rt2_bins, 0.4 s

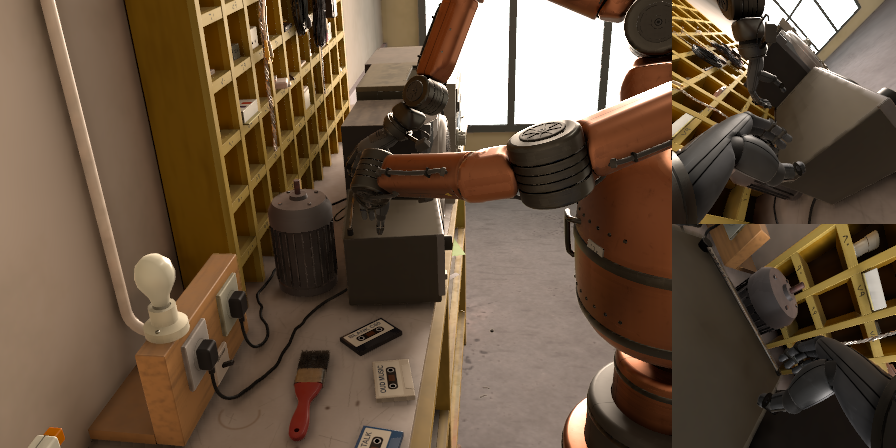R 557 -292 1014, 8 -22 -97, 100 3 7, 50, tips 12 8 104, 18 71 106, 3 70 105, -11 71 102. L 552 -85 1006, 1 -27 -96, -9 96 -27, 30, tips 12 -18 104, 18 -61 105, 3 -61 106, -10 -61 102. Camera 577 1097 1558, 4 -91 -42, -100 -1 -9

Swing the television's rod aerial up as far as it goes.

0 140 124 125 126 138 116 95 128 128 128 128 128 128 128 128 128 128 128 128 125 128 128 126 125 120 159 128 128 128 128 128 128 128 128 128 128 128 128
